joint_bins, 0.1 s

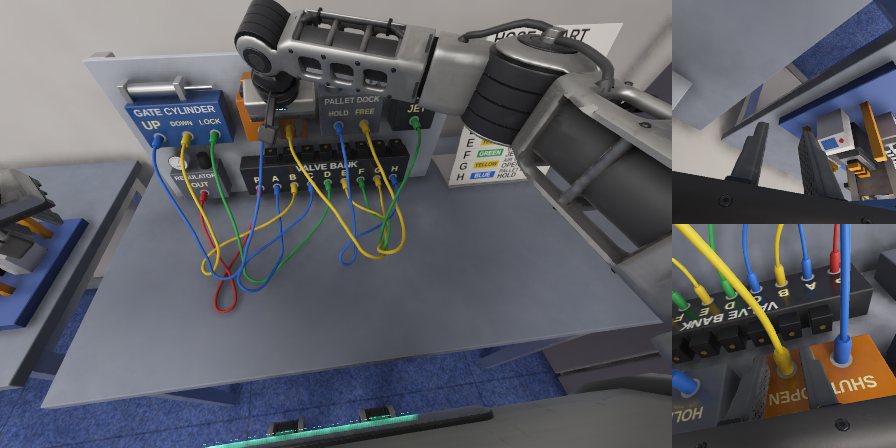R joints 89 4 -86 68 62 -81 66, 589 30 223, 47 0 -88, 0 100 0, 30. L joints 83 87 -90 117 58 -72 71, 430 451 180, 41 29 -87, -57 82 0, 30. Torso joints 464. Base. Head -7 52. Camera 115 -9 510, 61 -8 -79, -12 -99 0

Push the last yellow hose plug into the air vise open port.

130 130 129 135 129 124 131 71 128 128 128 128 128 128 128 71 128 128 128 128 128 128
